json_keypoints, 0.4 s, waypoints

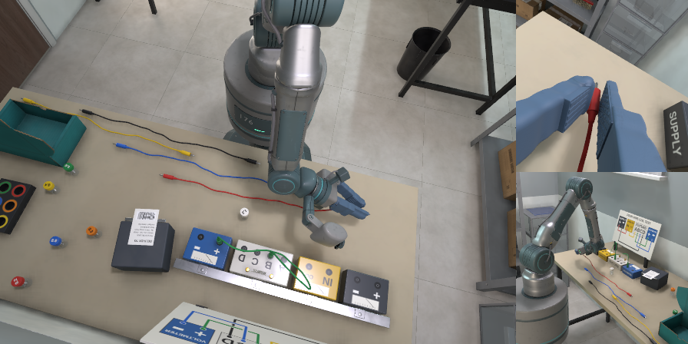R 362 415 68, -19 86 -47, 93 31 20, 10. Base. Camera 712 258 830, -39 -16 -91, -45 89 4
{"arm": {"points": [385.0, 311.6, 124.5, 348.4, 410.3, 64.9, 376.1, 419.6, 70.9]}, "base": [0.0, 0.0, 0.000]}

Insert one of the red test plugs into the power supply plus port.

{"arm": {"points": [363.8, 423.9, 234.1, 334.0, 495.5, 141.5, 353.7, 510.8, 150.9]}, "base": [-0.1, 0.1, 0.000]}
